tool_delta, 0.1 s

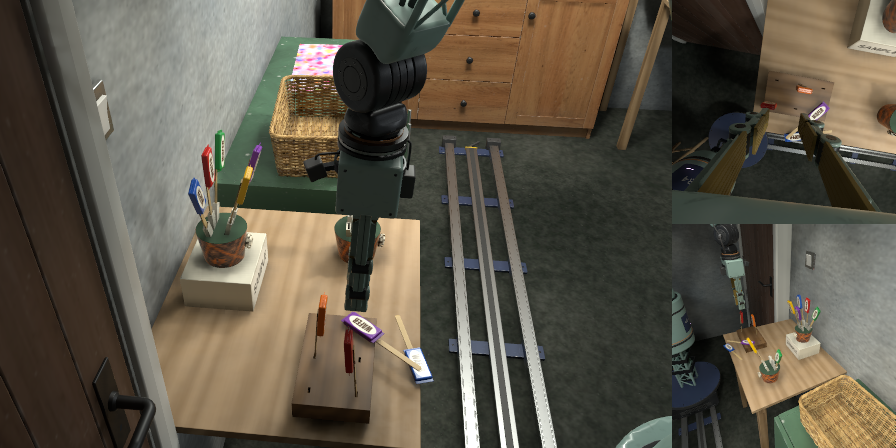R 37 655 715, -5 100 -2, 7 2 100, 54. Base. Camera 1687, 0 61 80, 100 -1 0

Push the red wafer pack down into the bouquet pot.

R508470516498491501500 B500500500
